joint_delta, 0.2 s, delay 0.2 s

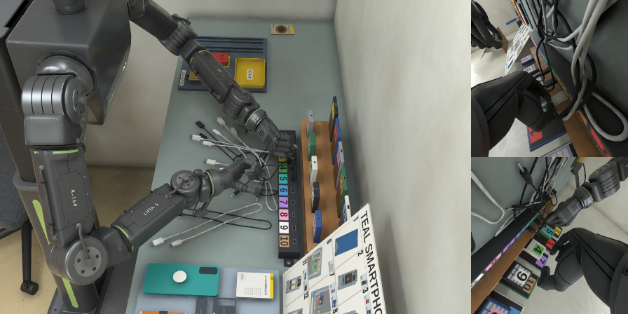R joints 7 39 -53 115 -53 -26 -2, 471 -75 106, 98 -12 -14, 12 99 0, 13, tips 14 21 91, 14 58 91, 5 37 63, -9 34 55, -18 32 50. L joints 22 39 -57 99 -27 -14 -8, 543 95 59, 94 5 -34, -6 100 0, 0, tips 14 -34 90, 16 -45 92, 5 -37 53, -8 -36 47, -18 -35 43. Torso joints 793. Base. Camera 492 -991 1109, -7 70 -71, 99 11 0

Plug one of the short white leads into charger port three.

R501501499502502498498501t500499500i500500500m500500500r500500500l500500500 L512507487511514487497501t506476479i507527475m500500500r500501501l500500500 B500500500
